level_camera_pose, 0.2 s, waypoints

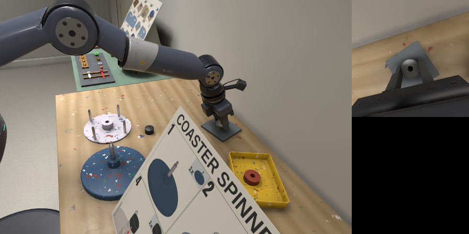R 183 471 610, 37 92 16, 40 0 -92, 39. Base. Camera 496, 4 60 80, 100 -6 0
R546618402537592516540500408039 B500500500

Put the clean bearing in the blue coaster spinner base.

R542609400537591516540500408030
